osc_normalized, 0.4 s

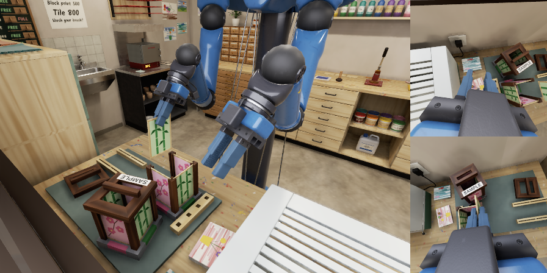R 591 -44 310, 64 -1 -77, -2 -100 0, 6. L 702 245 339, 60 -23 -76, -36 -93 1, 28. Base. Camera 979 434 590, -69 -53 -49, -61 79 0

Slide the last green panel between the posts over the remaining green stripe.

[0.000, 0.003, -0.034, -0.006, -0.006, 0.025, 0.99, 0.000, 0.000, 0.000, 0.000, 0.000, 0.000, 0.40, 0.000, 0.000, 0.000]
